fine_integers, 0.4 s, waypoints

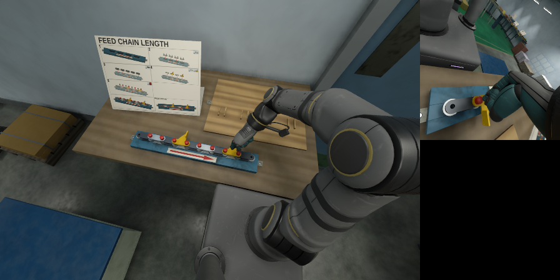R 300 133 942, 0 0 -100, -67 74 0, 0, tips 18 37 68, 15 40 104, 5 37 63. Base. Head 13 60. Camera 4 174 1491, 49 11 -87, 23 -97 0
30038,13254,94166,-11293,29292,-65,0,1799,3694,6811,1485,3953,10443,516,3678,6253,0,0,0,2281,10471

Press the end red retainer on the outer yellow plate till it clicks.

30330,13264,92814,-10825,29474,-64,0,1821,3682,6838,1482,4007,10520,515,3676,6241,23,4,0,2289,10473
